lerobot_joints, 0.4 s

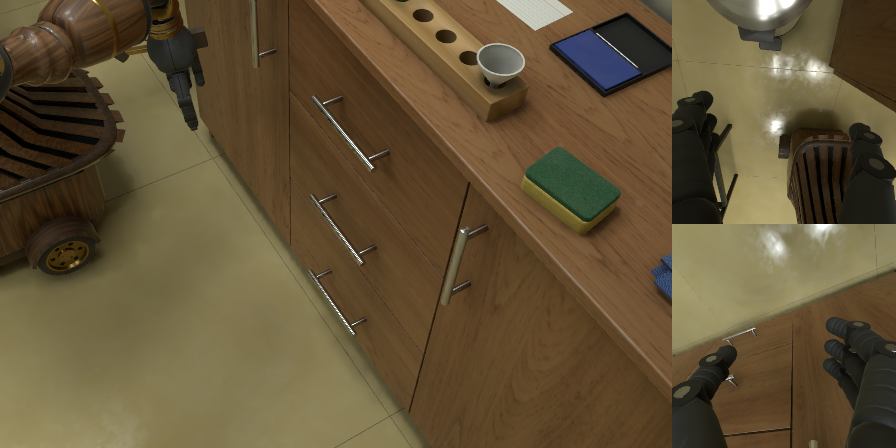R joints -40 51 133 28 -80 -37, 266 -380 204, 11 -12 -99, 34 94 -7, 87, tips 0 -57 145, 23 48 147, 0 48 147, -23 48 147. L joints 6 0 109 0 -115 90, 459 237 231, 0 0 -100, 0 -100 0, 126, tips 0 76 145, 23 -74 147, 0 -74 147, -23 -74 147. Torso joints 530. Camera -82 -1356 1186, 34 50 -79, 85 -52 4
{"right_j1.pos": -40.2, "right_j2.pos": 51.0, "right_j3.pos": 132.7, "right_j4.pos": 27.8, "right_j5.pos": -79.9, "right_j6.pos": -36.8, "right_grip.pos": 69, "right_thumb_x.pos": 0.0, "right_thumb_y.pos": -57.1, "right_thumb_z.pos": 145.4, "right_index_x.pos": 23.0, "right_index_y.pos": 47.7, "right_index_z.pos": 146.5, "right_middle_x.pos": 0.0, "right_middle_y.pos": 47.7, "right_middle_z.pos": 146.5, "right_ring_x.pos": -23.0, "right_ring_y.pos": 47.7, "right_ring_z.pos": 146.5, "left_j1.pos": 5.5, "left_j2.pos": 0.0, "left_j3.pos": 109.3, "left_j4.pos": 0.0, "left_j5.pos": -114.9, "left_j6.pos": 90.0, "left_grip.pos": 100, "left_thumb_x.pos": 0.0, "left_thumb_y.pos": 75.8, "left_thumb_z.pos": 144.9, "left_index_x.pos": 23.0, "left_index_y.pos": -74.1, "left_index_z.pos": 146.5, "left_middle_x.pos": 0.0, "left_middle_y.pos": -74.1, "left_middle_z.pos": 146.5, "left_ring_x.pos": -23.0, "left_ring_y.pos": -74.1, "left_ring_z.pos": 146.5, "t1.pos": 530.5}

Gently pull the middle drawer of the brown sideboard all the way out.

{"right_j1.pos": -42.4, "right_j2.pos": 53.4, "right_j3.pos": 127.5, "right_j4.pos": 20.1, "right_j5.pos": -71.7, "right_j6.pos": -19.8, "right_grip.pos": 44, "right_thumb_x.pos": 0.0, "right_thumb_y.pos": -42.9, "right_thumb_z.pos": 145.0, "right_index_x.pos": 23.0, "right_index_y.pos": 28.6, "right_index_z.pos": 146.6, "right_middle_x.pos": 0.0, "right_middle_y.pos": 28.6, "right_middle_z.pos": 146.6, "right_ring_x.pos": -23.0, "right_ring_y.pos": 28.6, "right_ring_z.pos": 146.6, "left_j1.pos": 5.5, "left_j2.pos": 0.0, "left_j3.pos": 109.3, "left_j4.pos": 0.0, "left_j5.pos": -114.9, "left_j6.pos": 90.0, "left_grip.pos": 100, "left_thumb_x.pos": 0.0, "left_thumb_y.pos": 75.8, "left_thumb_z.pos": 144.9, "left_index_x.pos": 23.0, "left_index_y.pos": -74.1, "left_index_z.pos": 146.5, "left_middle_x.pos": 0.0, "left_middle_y.pos": -74.1, "left_middle_z.pos": 146.5, "left_ring_x.pos": -23.0, "left_ring_y.pos": -74.1, "left_ring_z.pos": 146.5, "t1.pos": 530.5}
